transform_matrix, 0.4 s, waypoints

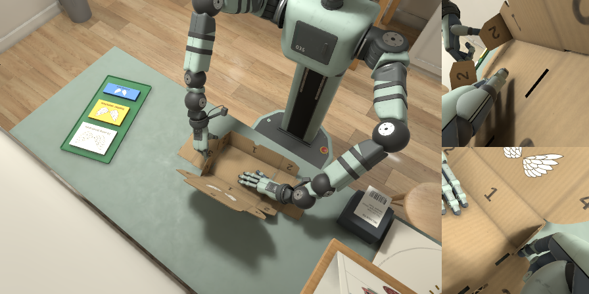R 553 -121 894, -25 24 -94, 93 31 -17, 61, tips 13 -10 103, 13 89 103, 5 37 63, -8 34 55. L 555 92 819, 3 -25 -97, -5 97 -25, 25, tips 46 -87 62, 22 -120 81, 4 -129 85, -15 -122 82. Base. Camera 952 234 1878, -38 -30 -88, -58 82 -3
right matrix: -0.254 0.934 -0.253 0.553 0.919 0.314 0.239 -0.121 0.303 -0.172 -0.937 0.894; gripper: 0.061; thumb: 0.013 -0.010 0.103; index: 0.013 0.089 0.103; middle: 0.005 0.037 0.063; ring: -0.008 0.034 0.055
left matrix: -0.998 -0.049 0.034 0.555 -0.056 0.966 -0.251 0.092 -0.021 -0.253 -0.967 0.819; gripper: 0.025; thumb: 0.046 -0.087 0.062; index: 0.022 -0.120 0.081; middle: 0.004 -0.129 0.085; ring: -0.015 -0.122 0.082
base: 0.000 0.000 0.000

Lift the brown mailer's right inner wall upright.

right matrix: -0.402 0.888 -0.225 0.558 0.868 0.447 0.215 -0.187 0.292 -0.109 -0.950 0.904; gripper: 0.042; thumb: 0.013 0.001 0.100; index: 0.013 0.071 0.093; middle: 0.006 0.036 0.063; ring: -0.008 0.034 0.056
left matrix: -0.999 -0.042 0.006 0.548 -0.042 0.984 -0.174 0.095 0.002 -0.174 -0.985 0.801; gripper: 0.010; thumb: 0.047 -0.087 0.062; index: 0.022 -0.117 0.085; middle: 0.011 -0.100 0.106; ring: -0.015 -0.120 0.084
